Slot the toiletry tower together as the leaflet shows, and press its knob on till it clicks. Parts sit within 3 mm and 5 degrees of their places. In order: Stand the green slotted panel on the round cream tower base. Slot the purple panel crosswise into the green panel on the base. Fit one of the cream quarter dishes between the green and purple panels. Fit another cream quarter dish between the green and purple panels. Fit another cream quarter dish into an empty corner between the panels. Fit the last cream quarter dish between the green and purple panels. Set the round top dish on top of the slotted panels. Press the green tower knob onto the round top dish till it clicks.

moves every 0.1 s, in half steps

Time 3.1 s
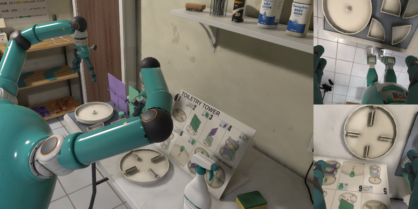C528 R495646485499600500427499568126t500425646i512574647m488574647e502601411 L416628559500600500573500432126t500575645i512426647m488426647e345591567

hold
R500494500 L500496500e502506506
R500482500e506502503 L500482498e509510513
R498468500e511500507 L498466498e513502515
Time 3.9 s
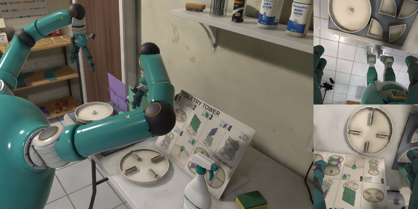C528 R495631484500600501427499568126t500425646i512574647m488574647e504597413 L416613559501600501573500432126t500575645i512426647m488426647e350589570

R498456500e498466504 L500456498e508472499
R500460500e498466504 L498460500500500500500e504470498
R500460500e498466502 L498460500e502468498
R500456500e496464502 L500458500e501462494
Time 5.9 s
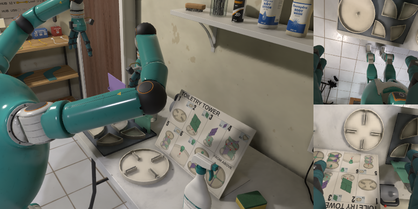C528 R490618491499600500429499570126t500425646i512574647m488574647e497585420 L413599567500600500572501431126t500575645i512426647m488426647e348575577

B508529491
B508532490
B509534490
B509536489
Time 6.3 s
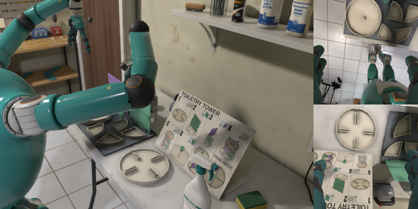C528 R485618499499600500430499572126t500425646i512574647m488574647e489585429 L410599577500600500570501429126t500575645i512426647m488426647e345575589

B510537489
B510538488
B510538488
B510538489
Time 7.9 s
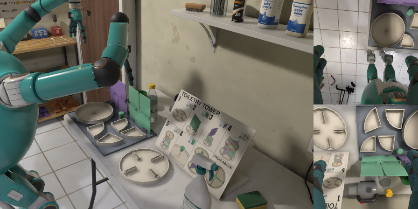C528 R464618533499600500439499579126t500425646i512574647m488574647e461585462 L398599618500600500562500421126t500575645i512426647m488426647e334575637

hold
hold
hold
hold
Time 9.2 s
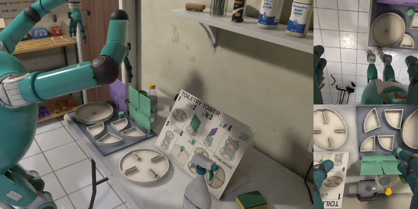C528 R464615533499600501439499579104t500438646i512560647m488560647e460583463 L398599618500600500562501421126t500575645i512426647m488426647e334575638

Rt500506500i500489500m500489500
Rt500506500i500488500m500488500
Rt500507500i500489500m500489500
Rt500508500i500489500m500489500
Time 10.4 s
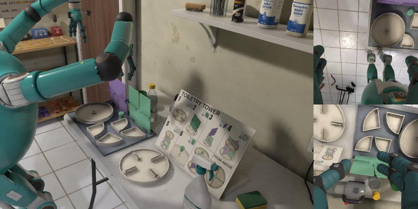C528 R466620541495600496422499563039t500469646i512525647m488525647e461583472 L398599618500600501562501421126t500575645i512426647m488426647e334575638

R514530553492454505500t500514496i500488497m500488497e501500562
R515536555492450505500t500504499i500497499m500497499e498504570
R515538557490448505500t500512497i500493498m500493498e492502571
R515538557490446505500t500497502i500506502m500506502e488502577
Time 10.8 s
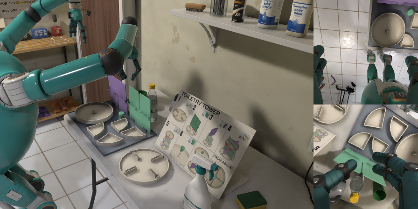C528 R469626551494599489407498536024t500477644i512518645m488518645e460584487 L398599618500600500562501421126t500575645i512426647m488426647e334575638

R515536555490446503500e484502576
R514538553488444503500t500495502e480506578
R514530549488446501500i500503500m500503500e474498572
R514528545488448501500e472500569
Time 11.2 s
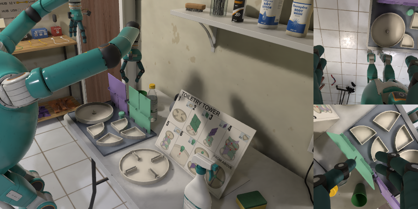C528 R472635564498598478400496492031t500475645i512523647m488523647e456584504 L398599618500600500562501421126t500575645i512426647m488426647e334575638

R513522541490450499500e473502562
R511522535488454499500e473506556
R509512531490460499500e472498550
R508508527490464499500
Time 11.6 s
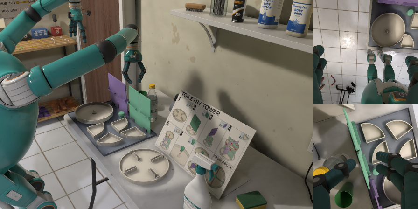C528 R475640571506595471409494459032t500475645i512524646m488524646e449585517 L398599618500600500562501421126t500575645i512426647m488426647e334575638

R508504521492470499500
R505504516494478499500
R503502510494486499500
R500502506496492498500
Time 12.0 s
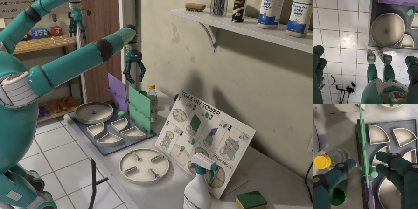C528 R476641575512594468417492444032t500475645i512524646m488524646e445586523 L398599618500600500562501421126t500575645i512426647m488426647e334575638

hold
R500500500
hold
hold
R498508500
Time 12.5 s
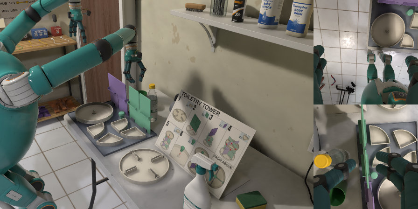C528 R476641575513594467418492443032t500475645i512524646m488524646e445586523 L398599618500600500562500421126t500575645i512426647m488426647e334575638

R498520500500498500500
R496534500
R496544500
R496548500502500502500
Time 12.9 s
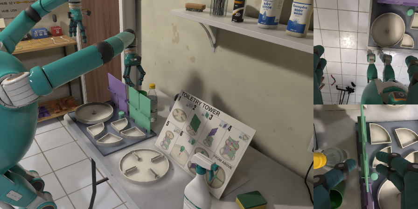C528 R475647575514594467419492443032t500475645i512524646m488524646e447589522 L398599618500600500562500421126t500575645i512426647m488426647e334575638

R498550500t500504500i500496500m500496500
R500546500t500505500i500490500m500490500
R500542500t500505500i500494500m500494500e502514500
R500530500t500505500i500495500m500495500
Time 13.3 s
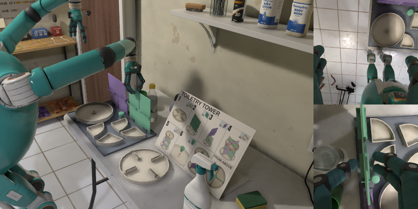C528 R475656575513594468419492443023t500479645i512519647m488519647e448593522 L398599618500600500562500421126t500575645i512426647m488426647e334575638

R500518502t500505500i500496500m500496500
R500510500t500503499i500498499m500498499
Rt500511496i500491497m500491497
Rt500504499i500497499m500497499
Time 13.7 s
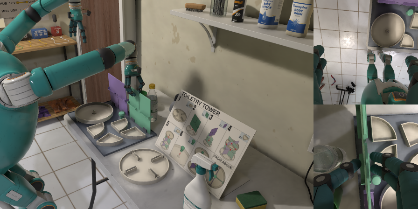C528 R475660575513594468419492443014t500484645i512515646m488515646e448594522 L398599618500600500562500421126t500575645i512426647m488426647e334575638

Rt500509497i500493498m500493498
Rt500500503i500499502m500499502
Rt500500502i500499502m500499502
Rt500501500i500499500m500499500
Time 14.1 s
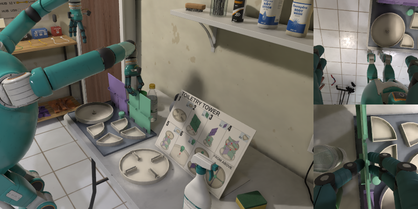C528 R475660575513594468419492443004t500489645i512510647m488510647e448594522 L398599618500600500562500421126t500575645i512426647m488426647e334575638

Rt500517491i500486494m500486494
Rt500528483i500477488m500477488
R500498500t500529481i500476487m500476487
R500490500
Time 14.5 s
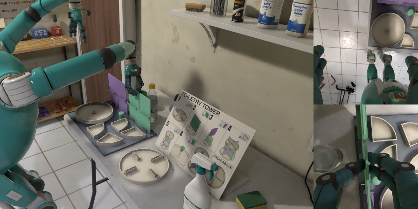C528 R475660575513594468419491443000t500493643i512508645m488507645e448594522 L398599618500600500562501421126t500575645i512426647m488426647e334575638

R500480500t500527482
R500464500
R500450500
R498454500
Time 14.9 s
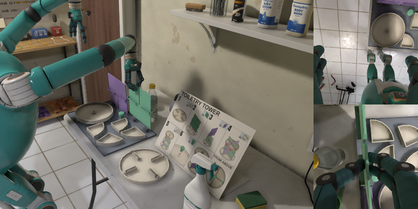C528 R475653575513594468419492443000t500493643i512508645m488507645e447591522 L398599618500600500562501421126t500575645i512426647m488426647e334575638

R498466500
R500482500
hold
hold
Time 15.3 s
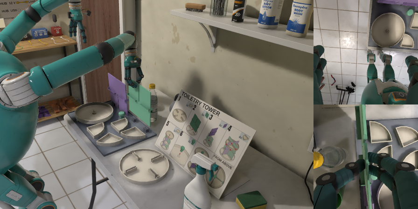C528 R475648575513594468419492442000t500493643i512508645m488507645e447589522 L398599618500600500562500421126t500575645i512426647m488426647e334575638

R501500488
R504500474
R506500447498498500500
R508500425
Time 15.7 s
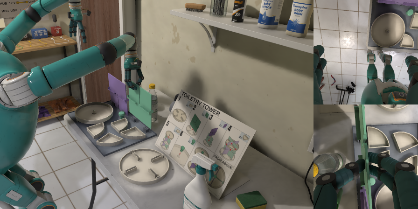C528 R476648567513594468419491442000t500493643i512508645m488507645e451587515 L398599618500600500562500421126t500575645i512426647m488426647e334575638

R510500403
R511500391
R511502385498500500500
R511502389
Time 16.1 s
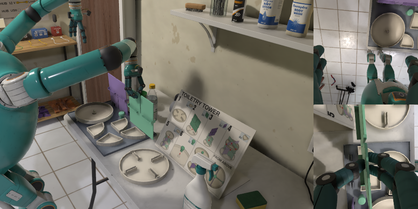C528 R478648544514594468419492441000t500493643i512508645m488507645e459583492 L398599618500600500562500421126t500575645i512426647m488426647e334575638

R513502389e513488395
R513504389496500502500e501490396
R511504387e496490398
R509508387
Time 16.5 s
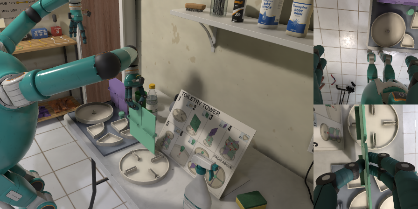C528 R481649520514593467419491441000t500493643i512508645m488507645e460582470 L398599618500600500562501421126t500575645i512426647m488426647e335576638

R511498393500498500500
R509510395
R511506409
R508504429498500500500
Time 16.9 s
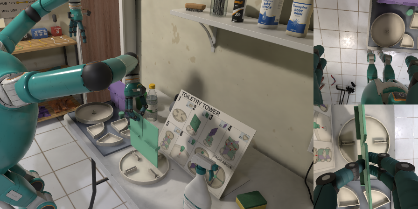C528 R484650499514593467420491441000t500493643i512508645m488508645e456582449 L398599618500600500562500421126t500575645i512426647m488426647e334575638

R504506453
R502506474
R501504490
R500500498498498498500
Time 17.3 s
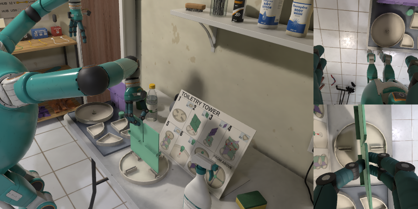C528 R484651494514593466420491441000t500493643i512508645m488508645e454583443 L398599618500600500562500421126t500575645i512426647m488426647e334575638

hold
hold
R504504502498504500500
R506508503496508502500
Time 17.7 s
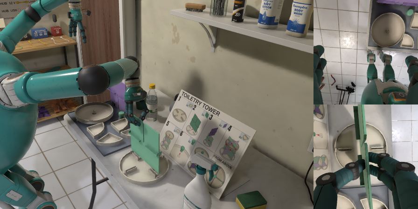C528 R485652494514593465419490442000t500493643i512508645m488508645e454583444 L398599618500600500562501421126t500575645i512426647m488426647e334575638

R504506504494508502500
R502504502
R502510500
R500518500
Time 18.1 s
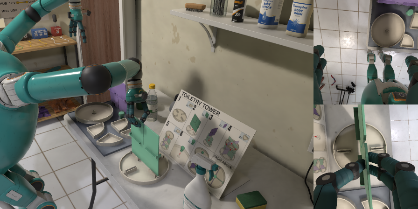C528 R485654494513592463418489444000t500493643i512508645m488508645e456584446 L398599618500600500562501421126t500575645i512426647m488426647e334575638

R500522500
R500522500t500526484i500476487
R500516500
R500512500
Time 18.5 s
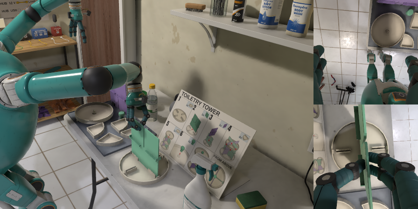C528 R485658494513592463418488444000t500493643i512508645m488508645e456585447 L398599618500600500562500421126t500575645i512426647m488426647e334575638

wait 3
R500502500
R500506500t500520489i500481491m500482491
Rt500507497i500493498m500493498
Rt500499500i500501500m500501500
Rt500498500i500502500m500502500
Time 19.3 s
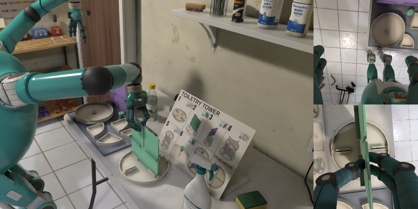C528 R485658494513592463418489444000t500493643i512509646m488508646e456585447 L398599618500600500562500421126t500575645i512426647m488426647e334575638

Rt500497500i500503500m500503500
Rt500497500i500503500m500503500
Rt500497500
Rt500497500i500503500m500503500
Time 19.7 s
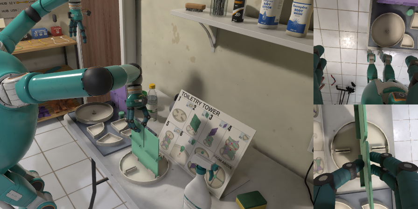C528 R485659494513592463418488444006t500489644i512512646m488512646e456586447 L398599618500600500562501421126t500575645i512426647m488426647e334575638

Rt500496501i500503500m500503500
Rt500496501
R500498500t500493502i500505501m500506501
R500490500t500490501i500509500m500510500
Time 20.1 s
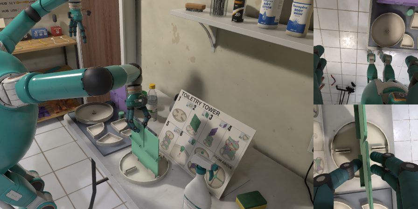C528 R485659494513592463418488444013t500485644i512515646m488515646e456586447 L398599618500600500562500421126t500575645i512426647m488426647e334575638

R500476500t500491501m500509501
R500452500i500506500
R498436504500496500500
R490444525500474500500m500501500e495478506
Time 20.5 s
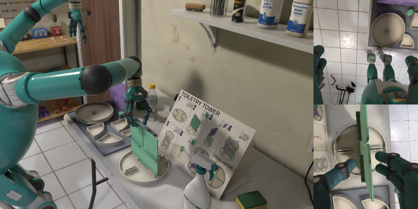C528 R485650495513592463419489443031t500475646i512523646m488524647e455583446 L398599618500600500562500421126t500575645i512426647m488426647e334575638

R482460548500450500500e497476516
R476476568500436502500
R474486578500434502500
R473492585498434502500
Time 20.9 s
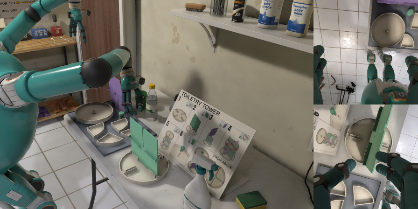C528 R480644508527592472449489415032t500475646i512524646m488524647e456580451 L398599618500600500562501421126t500575645i512426647m488426647e334575638

R471492587500434500500
R471494587500432500500
R471496585500432502500
R473496585500434502500e503488540
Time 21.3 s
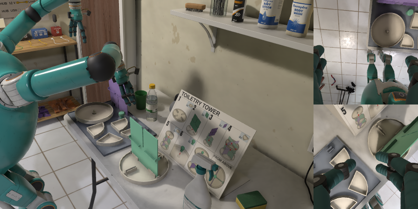C528 R474642527537592488497488401032t500475646i512524646m488524647e458579460 L398599618500600500562501421126t500575645i512426647m488426647e334575638

R475496584500434502500e503492540
R475496582500434500500e505500536
R475500582500434500500e505502536
R475500582500434502500e503500536
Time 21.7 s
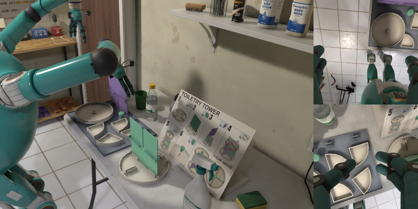C528 R469642545538592506544488411032t500475646i512524646m488524647e459577468 L398599618500600500562501421126t500575645i512426647m488426647e334575638

R475500582498432502500
R477500582498432500500
R477500580500434500500
R477502582500432502500
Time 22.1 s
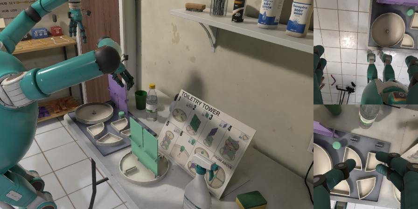C528 R464642561531593521578488438032t500475646i512524646m488524647e459579477 L398599618500600501562501421126t500575645i512426647m488426647e334575638

R477502580500434500500
R477502582498434500500
R477504580498434500500e498516552
R477504582500432500500e495514557
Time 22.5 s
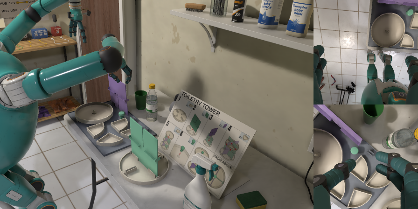C528 R457642581515593533599488489032t500475646i512524646m488524647e460583488 L398599618500600501562501421126t500575645i512426647m488426647e334575638

R479504580500432500500e493522563
R478506576498434500500
R480506572500438500500
R483508560500448498500
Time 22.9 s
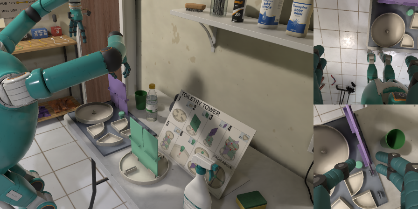C528 R453643596499593536594489531032t500475646i512524646m488524647e457588502 L398599618500600501562501421126t500575645i512426647m488426647e334575638

R488508543500458498500
R492506525500470500500
R499508508500482500500
R500504502
